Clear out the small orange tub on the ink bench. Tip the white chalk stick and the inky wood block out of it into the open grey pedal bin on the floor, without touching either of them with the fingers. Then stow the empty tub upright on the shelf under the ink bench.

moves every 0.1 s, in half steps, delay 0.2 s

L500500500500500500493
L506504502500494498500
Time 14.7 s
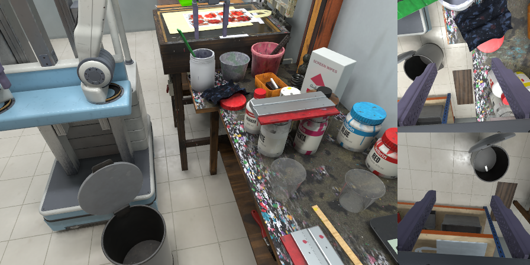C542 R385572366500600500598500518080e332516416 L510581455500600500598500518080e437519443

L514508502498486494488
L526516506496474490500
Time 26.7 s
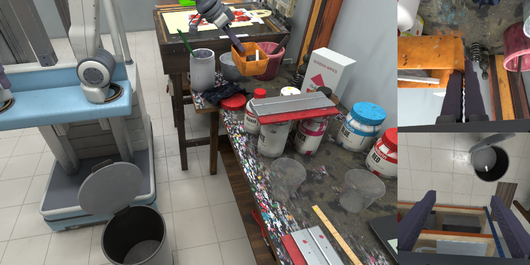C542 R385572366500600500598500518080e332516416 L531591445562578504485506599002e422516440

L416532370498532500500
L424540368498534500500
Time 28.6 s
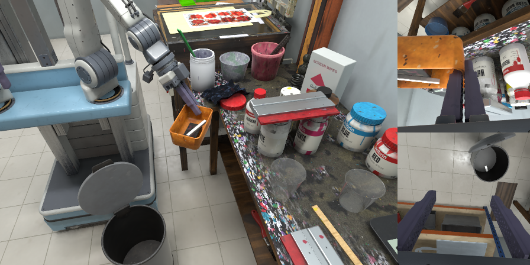C542 R385572366500600500598500518080e332516416 L499615395552582477533505594002e418516438

L408616468530516534500
L402620472532514534500
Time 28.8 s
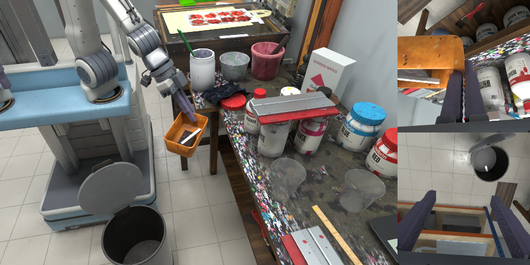C542 R385572366500600500598500518080e332516416 L494622392545587481537501593002e423516434

L398620478532514534500
L396620484534512534500
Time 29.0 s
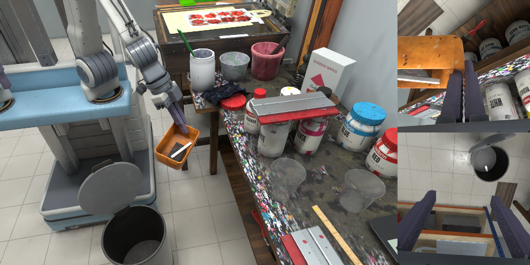C542 R385572366500600500598500518080e332516416 L487631390536592487541497591002e428518428

L394618490534510534500
L394618494534508534500
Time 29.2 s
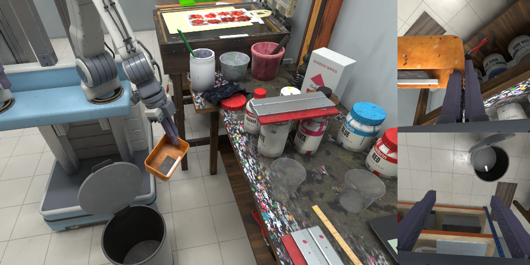C542 R385572366500600500598500518080e332516416 L477643388525597497546491588002e434520420

L394616498536506532500
L398614502536504532500
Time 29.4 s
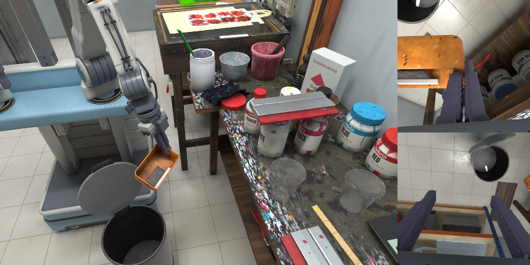C542 R385572366500600500598500518080e332516416 L468653387516599506549487586002e438525410

L404610504538502532500
L414604506540500532500
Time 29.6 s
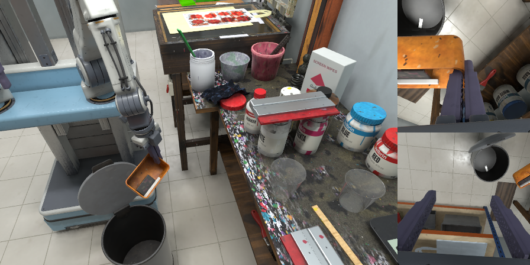C542 R385572366500600500598500518080e332516416 L462660387510599514551483584002e441531399

L426596506540498532500
L438584504540494532500
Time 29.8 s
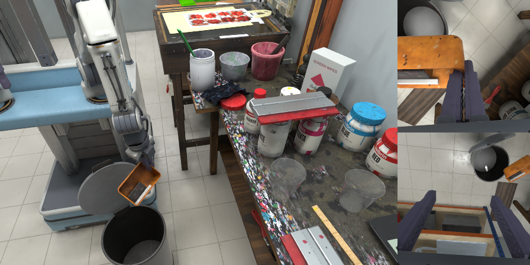C542 R385572366500600500598500518080e332516416 L454669387502597525553478582002e443539389

L448574502538492534500
L456564498536490536500
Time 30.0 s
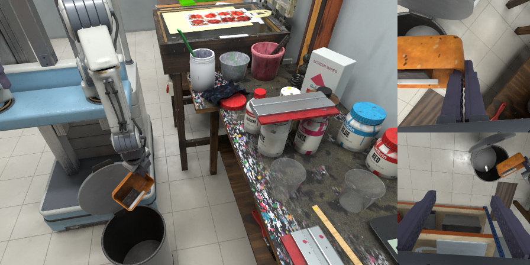C542 R385572366500600500598500518080e332516416 L447678388491592539555472579002e445549380

L462558496536488536500
L466550494534486536500
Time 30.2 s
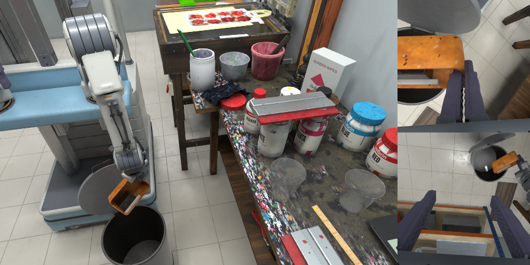C542 R385572366500600500598500518080e332516416 L444684388482586548556469577002e447558375

L470544494532484538500
L474536492532484538500
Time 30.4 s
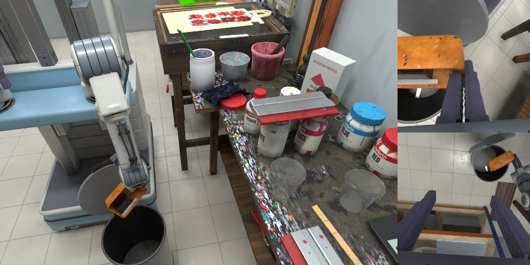C542 R385572366500600500598500518080e332516416 L441688388472578556556466576002e450568371

L478530490530482538500
L482524490530482538500
